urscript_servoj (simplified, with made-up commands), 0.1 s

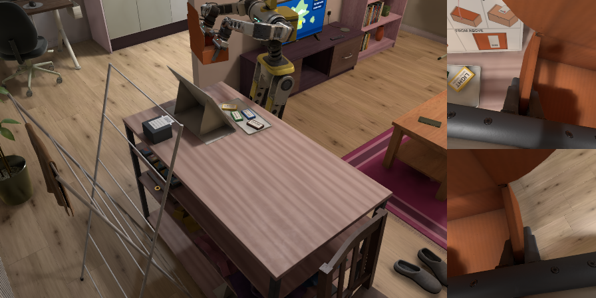R joints 77 37 -67 123 61 -103 76, 443 -118 1084, 47 0 -88, 0 -100 0, 9. L joints 116 38 -107 124 78 -77 87, 437 117 1093, 47 1 -88, 0 -100 -1, 9. Torso joints 472. Base. Camera 1090 2021 2058, -27 -73 -63, -93 36 -1
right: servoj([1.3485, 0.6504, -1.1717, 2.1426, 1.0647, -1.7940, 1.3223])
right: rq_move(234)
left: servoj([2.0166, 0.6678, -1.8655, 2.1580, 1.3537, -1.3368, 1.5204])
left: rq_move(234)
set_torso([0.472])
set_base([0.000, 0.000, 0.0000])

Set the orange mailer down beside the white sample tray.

right: servoj([1.3506, 0.6432, -1.1784, 2.1395, 1.0598, -1.8034, 1.3301])
right: rq_move(240)
left: servoj([2.0168, 0.6644, -1.8625, 2.1582, 1.3559, -1.3349, 1.5238])
left: rq_move(240)
set_base([0.000, 0.000, 0.0934])
